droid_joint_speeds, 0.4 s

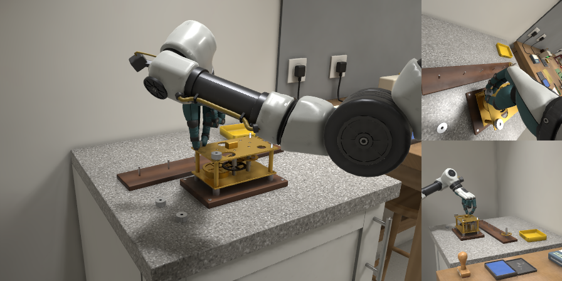R joints 38 0 67 -36 -93 69, 572 -328 974, 0 1 -100, 26 -96 -1, 10, tips 15 34 124, 25 60 126, 5 57 125, -9 40 60, -21 40 54. Torso joints 440. Base. Camera 198 306 1227, 45 -83 -32, -88 -48 0

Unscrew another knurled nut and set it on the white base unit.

[-0.34, 0.42, 0.72, 1.38, 0.42, -1.95, 1.00, 0.000, 0.008, -0.006, -0.001, -0.003, -0.001, 0.000, -0.004, -0.002, 0.000, 0.002, -0.003, -0.001, 0.003, -0.003, 0.000, 0.000, 0.000, 0.000]
